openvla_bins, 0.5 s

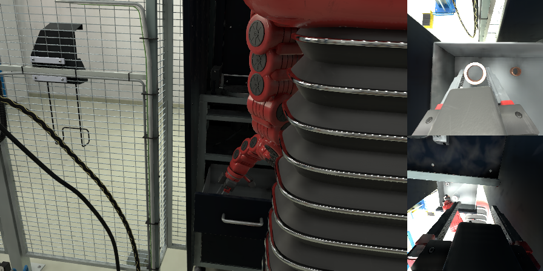R 338 -199 1238, -4 94 35, 99 8 -12, 80. L 48 276 1286, -47 82 33, 3 -35 93, 49. Camera 771, 4 -94 -35

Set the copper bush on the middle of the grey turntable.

128 128 128 128 128 128 255 139 33 122 127 142 134 124
